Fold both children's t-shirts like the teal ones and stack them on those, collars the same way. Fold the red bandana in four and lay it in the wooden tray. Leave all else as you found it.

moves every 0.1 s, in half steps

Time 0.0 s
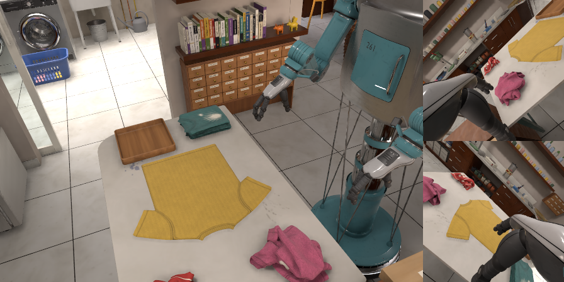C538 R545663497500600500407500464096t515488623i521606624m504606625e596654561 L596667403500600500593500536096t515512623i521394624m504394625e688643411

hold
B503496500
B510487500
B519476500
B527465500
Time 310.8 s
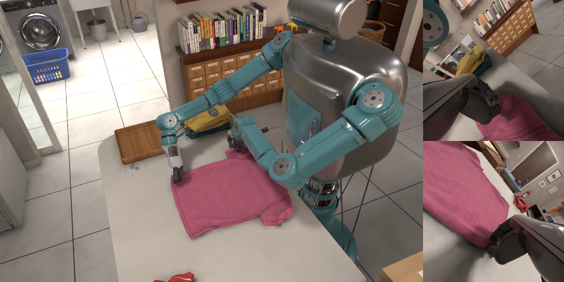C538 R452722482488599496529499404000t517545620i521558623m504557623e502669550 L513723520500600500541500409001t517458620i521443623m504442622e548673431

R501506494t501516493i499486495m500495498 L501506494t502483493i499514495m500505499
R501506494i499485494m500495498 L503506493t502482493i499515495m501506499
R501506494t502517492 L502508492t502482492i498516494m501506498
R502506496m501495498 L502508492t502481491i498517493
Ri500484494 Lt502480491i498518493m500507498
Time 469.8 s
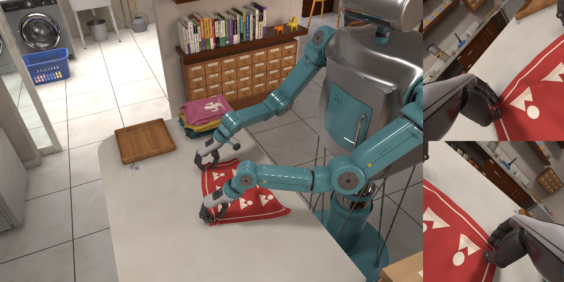C538 R483722495499600500401499489019t516531623i521565625m504566625e560685548 L490723432499600500599501510009t516463621i521440623m504436623e586671423

Rt500506499i500496499m500497500 L503506501t501489496
R503508501t500505499 L504506499t500496499i500504500
Lt500502502i500501501
R503508501t500499500 L502508499t499505503i500499501m500500501
Rt500497501i500501501 L502510499t499505502
Rt500496501 Lt499505502i500498501
Ri500502501m500501501 Lt500505502
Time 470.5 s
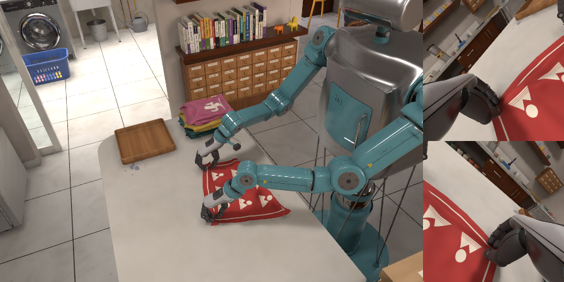C538 R483722495499600500401499489014t516534623i521562624m504563624e560685548 L490723432499600500599501510004t516461622i521443623m504441623e586671423

Rt500501500i500499500m500499500 Li500497502m500499502
R503510501t500503500i500498500 Lt500506502i500496502m500498502
Rt501508498i500495499m500497499
Rt501515495i500490497m500495499 L506512498t499506502i500496501
R503510501t502521492i499486495m500492498 L506510498t499499501i500501501m500503501
R504508499t502518492i499488495m500493498
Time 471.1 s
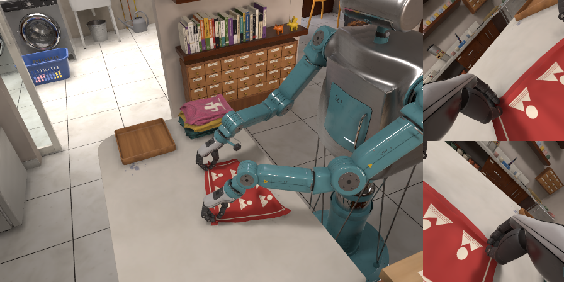C538 R484723495499600500401499489000t517542621i520557623m504558623e560685548 L490722432499600500599501510005t516463624i521442625m504442625e587671422

Rt502518492i499487495m500493498 Li500502501m500504500
Rt501518492i500486495m500494498 Lt500497500i500504500m500505500
Ri500485494 Li501504500m500505500
R503510501t501519491i500484494m501494498 Lt500497500i501505500m500505500
R503510501501500497500t501520491m501495498 Lt500497500i500504500m500505500
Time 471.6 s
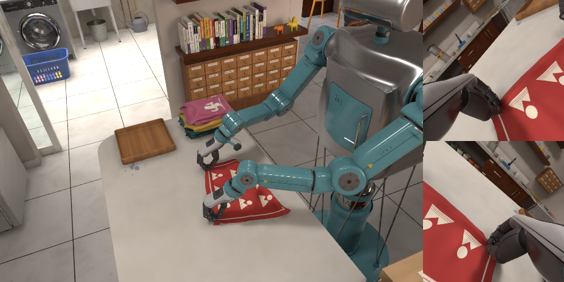C538 R484723495499600500401499489000t518543621i522557624m504554623e560685548 L490722432499600500599501510000t515460624i521448626m504448625e587671422

Li500505500m500505500
Ri498484493m500496498 L503510498t500495500i500505499m500505500
R502510499t501521490i498483493 Lm500500499
Rm500496498 L503512498t500494500
Lm500502499
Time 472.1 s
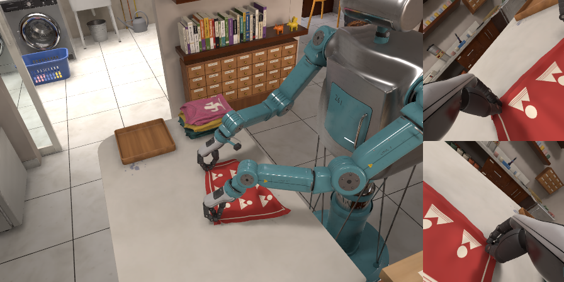C538 R484722495499600500401499489000t519543622i523556624m504551622e560685548 L491722432499600500599501510000t515459626i522450626m504450625e587671422

L503510498t501488495i498509496m501506498
R502508499m500497499 Lt503476489i497517492m501511496
Lt504468484i497522489m501512494
Rt500522490
Ri497482493
